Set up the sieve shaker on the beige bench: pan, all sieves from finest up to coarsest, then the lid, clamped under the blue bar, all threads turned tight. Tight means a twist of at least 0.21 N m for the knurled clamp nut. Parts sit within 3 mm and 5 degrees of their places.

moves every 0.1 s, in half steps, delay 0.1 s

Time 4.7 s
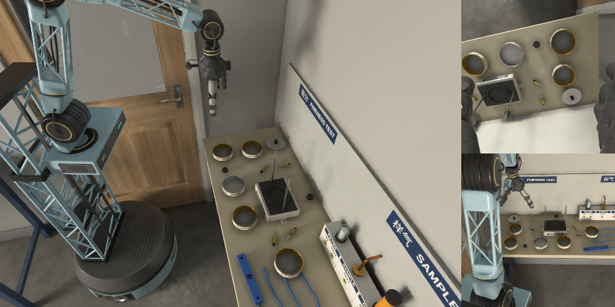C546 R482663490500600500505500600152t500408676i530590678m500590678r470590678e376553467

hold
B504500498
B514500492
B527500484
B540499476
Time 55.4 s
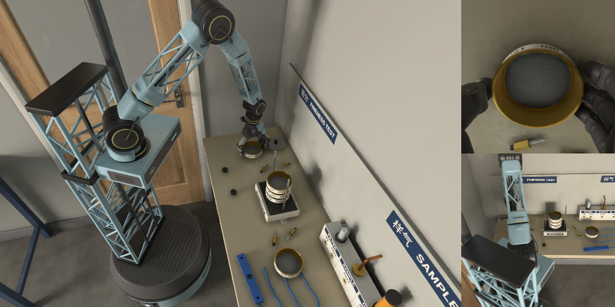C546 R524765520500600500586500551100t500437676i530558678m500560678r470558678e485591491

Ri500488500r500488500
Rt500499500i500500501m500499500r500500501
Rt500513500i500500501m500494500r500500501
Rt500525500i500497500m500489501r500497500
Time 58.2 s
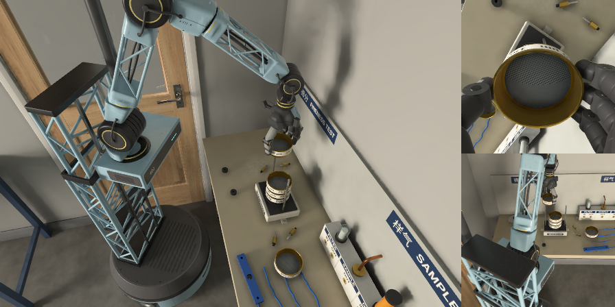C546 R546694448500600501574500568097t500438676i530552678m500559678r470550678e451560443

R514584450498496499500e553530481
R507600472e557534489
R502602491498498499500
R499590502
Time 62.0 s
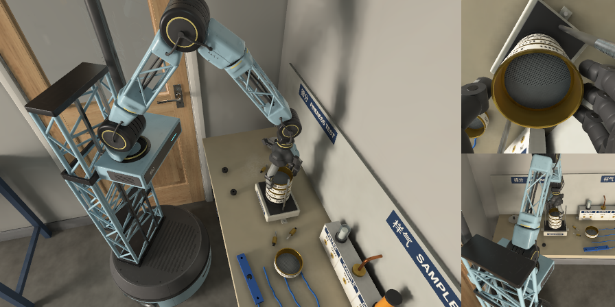C546 R548728441501600500572499569109t500433676i530559678m500565678r470558679e470572439

Rt500494500m500506500r500510499
Rt500499500m500502500
Rm500499500
hold
R500496500
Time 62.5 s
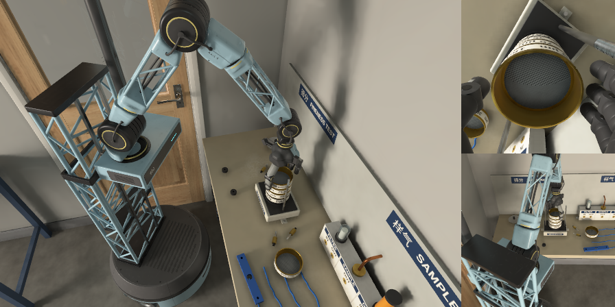C546 R548728441501600500572499569121t500428676i530570678m500572678r470570678e470572439

R500476500m500499500
R500450497
R500426487
R501416473
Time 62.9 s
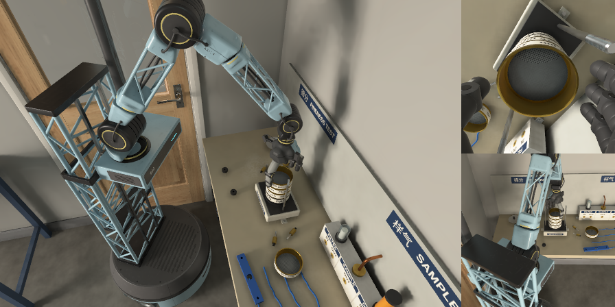C546 R548721440501600500572499569120t500428676i530570678m500571678r470570678e467570439

R501420447
R502432423
R505446407500500503500
R505462400
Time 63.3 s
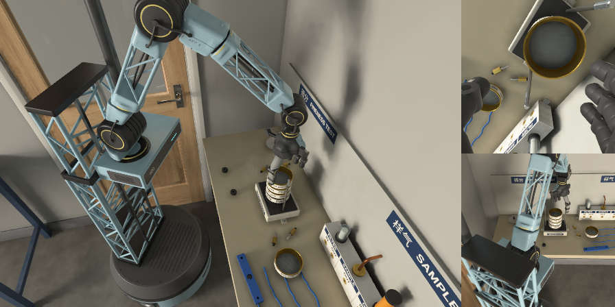C546 R548705428501600500572499569120t500428676i530570678m500571678r470570678e458564436

R505476394
R504486391
R503500390
R504512391
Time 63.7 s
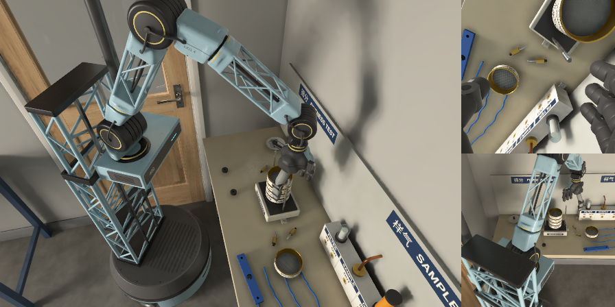C546 R550700406500600500572500570120t500428676i530571678m500571678r470570678e456565428

R505526394
R504538398
R503552406500500500500
R501564414
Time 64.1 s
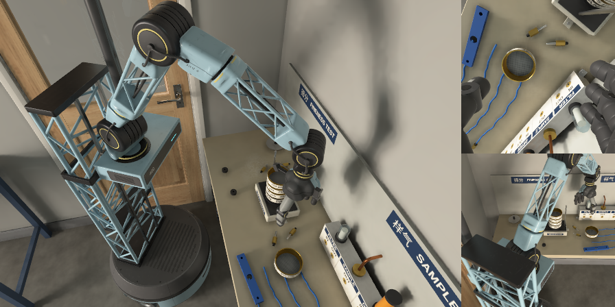C546 R551706384500600500572500569120t500428676i530571678m500571678r470570678e461571418

R501578427
R502588440
R502598453
R500604464
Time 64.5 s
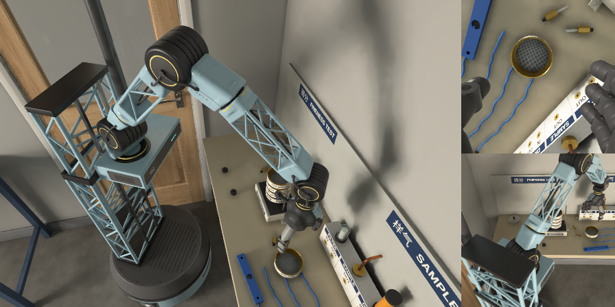C546 R552723369500600501572500569120t500428676i530571678m500571678r470570678e468581407

R501604480
R500600490
R500586497
R500568500
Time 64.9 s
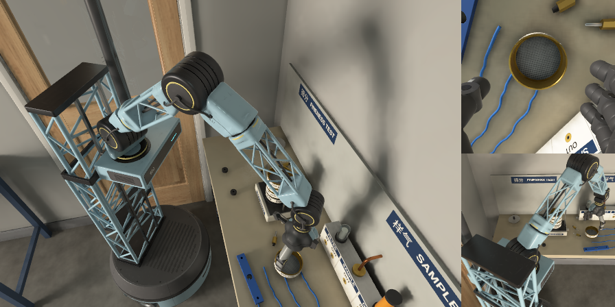C546 R552745365500600501572500569120t500428676i530571678m500571678r470570678e476593399

R500536503
hold
hold
hold
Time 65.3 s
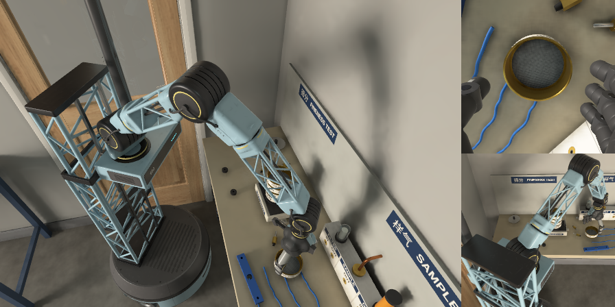C546 R552751365500600500572500569120t500428676i530571678m500571678r470570678e480598397

R496514502t500502500i500499500m500497500r500498500
R493530505m500498501
R495544506t500508501i500497500m500496501r500495501
R498548503t500501500i500498500m500499500r500499501
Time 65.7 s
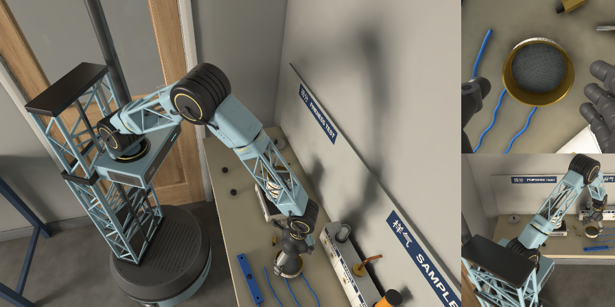C546 R551755366500600500572500569117t500429676i530570678m500569678r470569678e481599397

R499548502t500503501m500497500r500497501
R500538500t500498500m500500499r500501500
R500522500t500501500i500498500m500499500r500498500
Rt500498500i500499500m500501500r500501500
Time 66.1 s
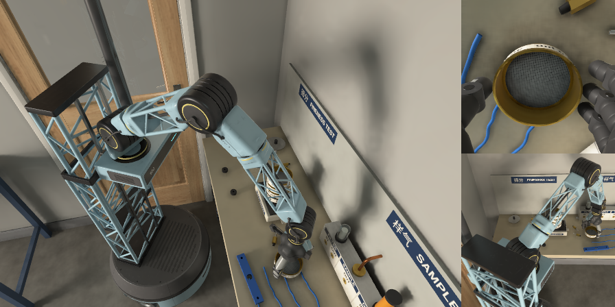C546 R551765366500600500572500569113t500431677i530568678m500567678r470567679e484605395

Rm500501500
Ri500501500
Rt500501500i500499500m500499500r500499500
Rt500505499i500495500m500495500r500496499
Rt500509499i500492500m500491500r500492499
Rt500511500i500489500m500489500r500490500
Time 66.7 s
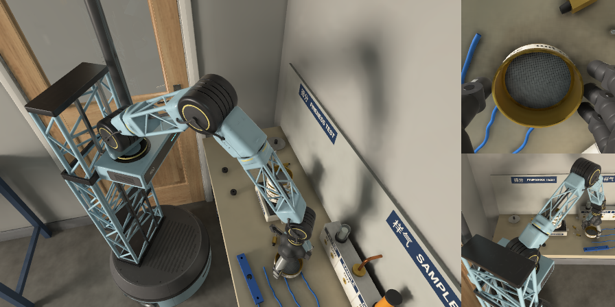C546 R551765366500600500572500569109t500433676i530565678m500565678r470565678e485605395

Rt500509500i500489500m500488500r500489500
Rt500495500i500488500m500501500r500488500
Ri500488500r500488500
Ri500501500m500501500r500488500
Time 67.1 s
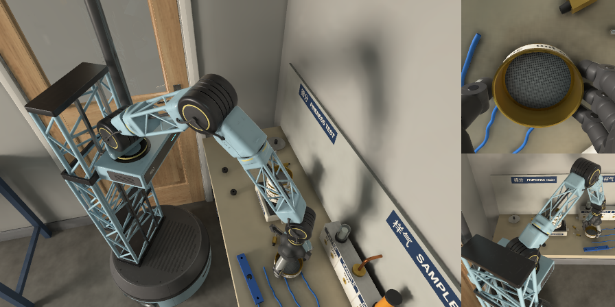C546 R551765366500600500572500569102t500435676i530553678m500561678r470552678e485605395

Rt500512500i500500499m500495500r500498500
Rt500524500i500498500m500489500r500498500
R499496502t500532498i500488499m500485500r500495499
R499476502t500526498r500489499
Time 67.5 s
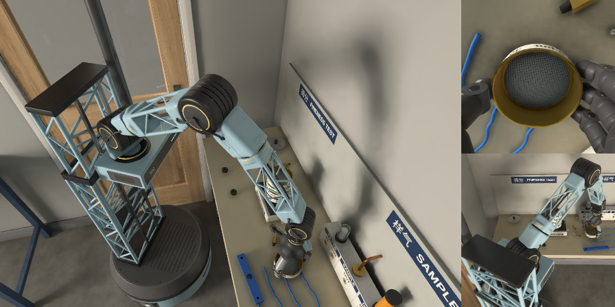C546 R551765366500600500572500569098t500438676i530552678m500559678r470551678e485605395

R500450500t500527497i500483498m500482499r500484498
R501422498t500527498
R500406503
R500396516i500484499
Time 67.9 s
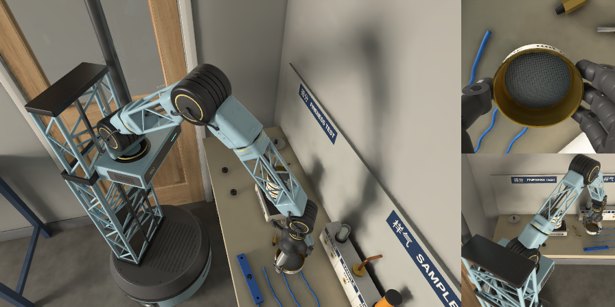C546 R551753366501600500572500569097t500438676i530552678m500559678r470550678e481599397

R499394530e465436544
R500398546
R499402556
R497408562
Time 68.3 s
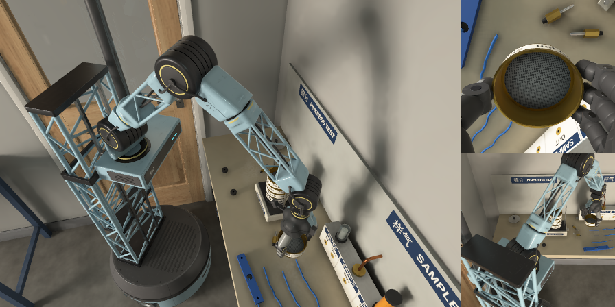C546 R551732373501600500572500569097t500438676i530552678m500559678r470550678e473586405

R499410566
R499414573
R500416577
R499422578
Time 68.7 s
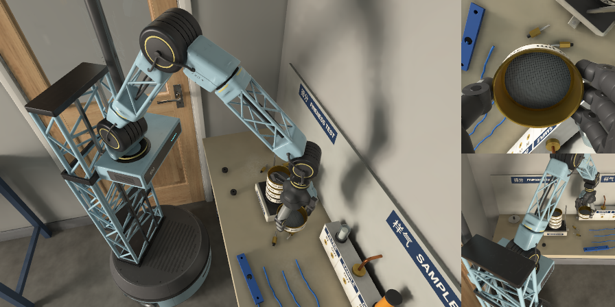C546 R550713388501600500572500569097t500438676i530552678m500559678r470550678e464574416

R500424581
R499430586
R498434590
R498442596
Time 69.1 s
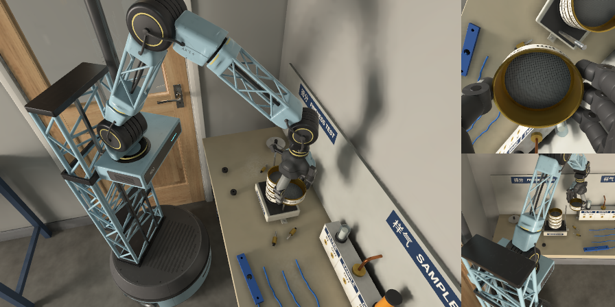C546 R549698405501600500572500569097t500438676i530552678m500559678r470550678e456565427

R500452600
R498472603
R497494600
R497526587
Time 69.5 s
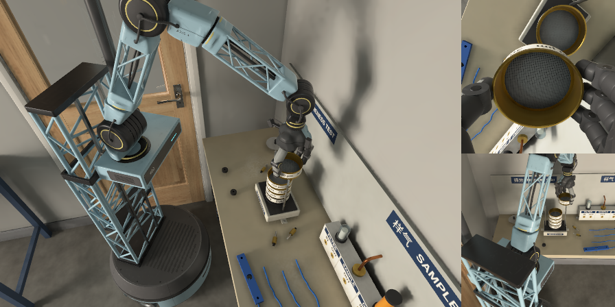C546 R548690429500600500572500569097t500438676i530552678m500559678r470550678e450560438

R500556571
R499582550
R499594530
R497588513
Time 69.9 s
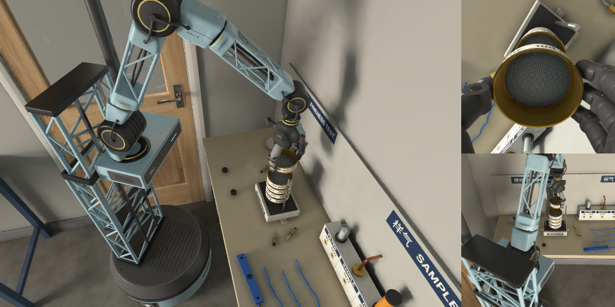C546 R548705440500600500572500569097t500438676i530552678m500559678r470550678e458564440

R499572504
R499540502
hold
R498498499
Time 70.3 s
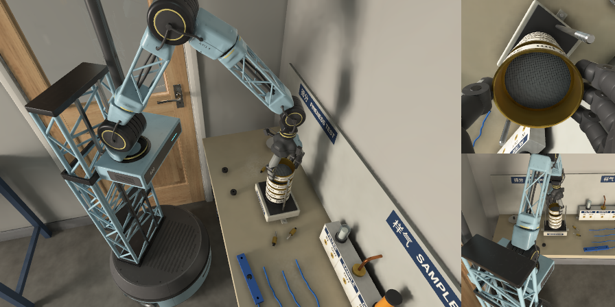C546 R548715441500600500572500569097t500438676i530552678m500559678r470550678e463567439

hold
hold
hold
R500504500
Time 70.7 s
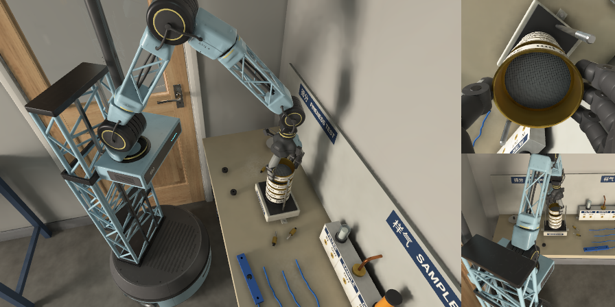C546 R548715441500600500572500569097t500438676i530552678m500559678r470550678e463567439

R501510498
R501514498
R500512500
R498510499
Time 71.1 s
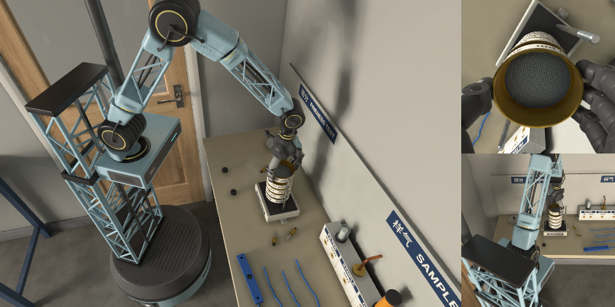C546 R548717441500600500572500569097t500438676i530552678m500559678r470550678e464568439

R498508499
R500508500
R500506500
R500504500
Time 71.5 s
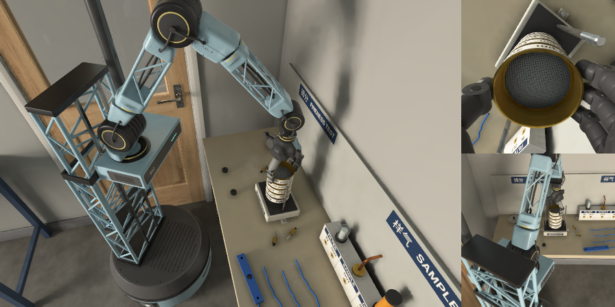C546 R548719441500600500572500569097t500438676i530552678m500559678r470550678e466569439

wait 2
Rt500524499i500489500m500485500r500490500
Rt500508504i500505502m500497503r500506502
Rt500487504i500539499m500514503r500539500
Rt500473501i500559488m500522502r500559489
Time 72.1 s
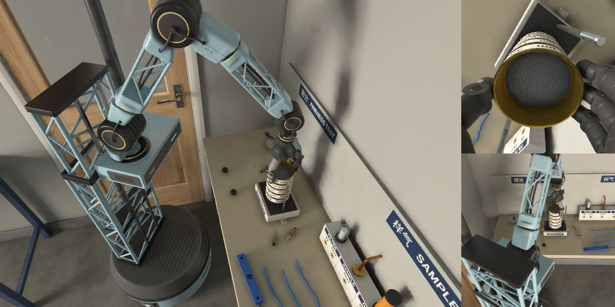C546 R548719440500600500572499569099t500439677i530555679m500561679r470554679e466569438

Rt500469498i500555484m500527499r500555484
Rt500481497i500538480m500519497r500534484
Rt500492498i500519487r500517489
Rt500494498i500511491m500503499r500511492
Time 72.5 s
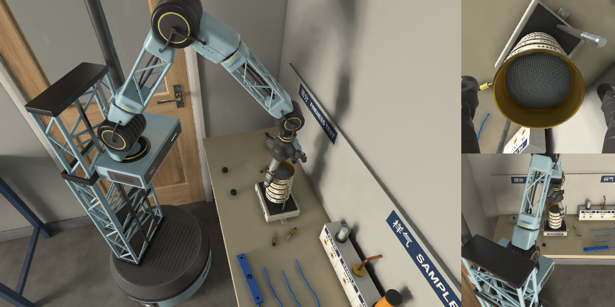C546 R548720441500600500572500569152t500411677i530619662m500589679r470616664e466569439

Rt500496498i500506495r500509493
R500488500t500501499m500497500
R500466500t500507500m500493500
R500438503500498500500t500510500m500490500
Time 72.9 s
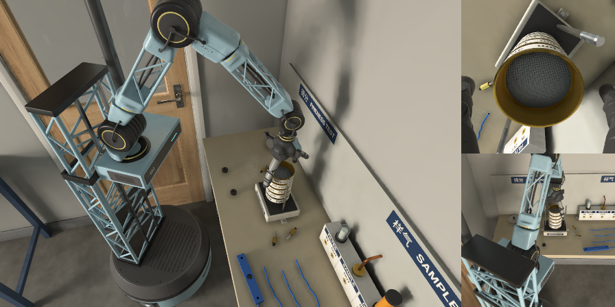C546 R548718441500600500572500569152t500410676i530624657m500588679r470624657e465569439

R501416506500494500500t500511499m500490499
R503406515500488500500t500510499m500490499
R504406531500486500500t500508499m500490499
R505420555500484503500t500506500m500489500
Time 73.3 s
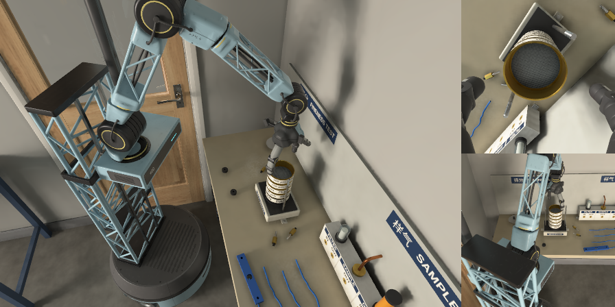C546 R548698444501600500567499574127t500423676i530625657m500573678r470625657e454562441

R509442579500482503500t500506500m500489500
R512472594499480502500t500507500m500489500
R513498602500478500500t500508500m500488500
R511518606500476500500t500508500m500488500
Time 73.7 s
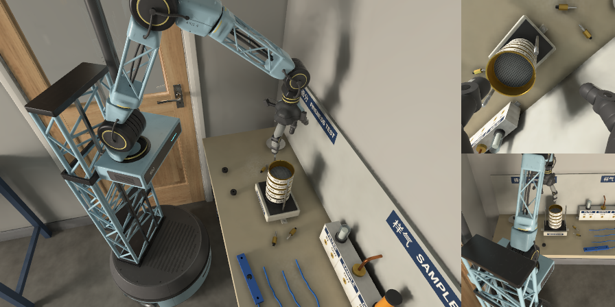C546 R550691462500600499556500583107t500430676i530625657m500560678r470625657e453561447

R512532604502476501500t500508500m500488500
R513542602502476501500t500509500m500488500
R512548598501476498500t500509500m500488500
R510552594501476498500t500509500m500488500
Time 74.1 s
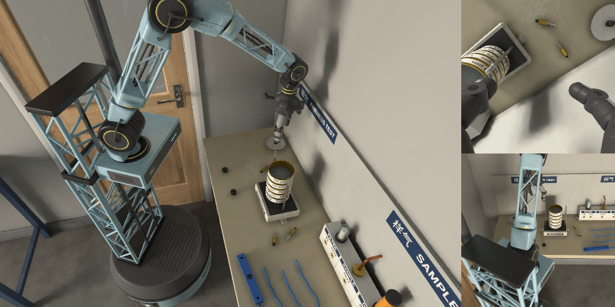C546 R552697481499600500542501591087t500438676i530625657m500548678r470625657e460564451

R509556591501476498500t500509500m500488500
R511560590501474498500t500509500m500488500
R509564589500474500500t500509500m500490500
R507566587500476500500t500510500m500495500
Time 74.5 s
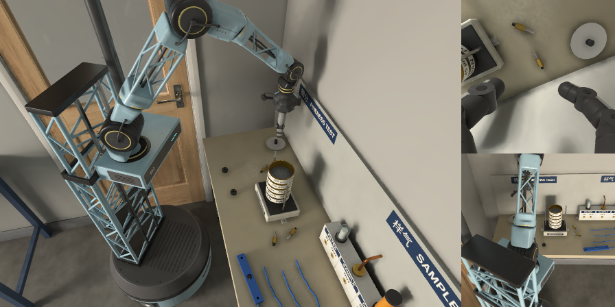C546 R554710501500600500525501597063t500447676i530625657m500534678r470625657e470571457

R510568584501478498500t500512500m500497500
R510570581501478498500t500512500m500498500
R509572579501478498500t500512500
R508576577501480498500t500508500m500500501
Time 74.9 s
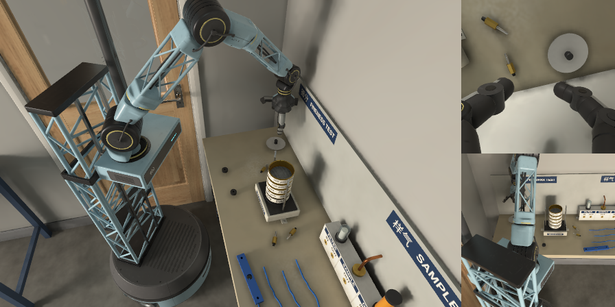C546 R556726520499600499506501600045t500461676i530625657m500529678r470625657e484584468

R509580573501482498500t500506499i500498502m500490498r500499501
R507580562501484498500t500502500i500501500m500499500r500500499
R504578547501486498500t500504500m500501500
R502572527501492498500
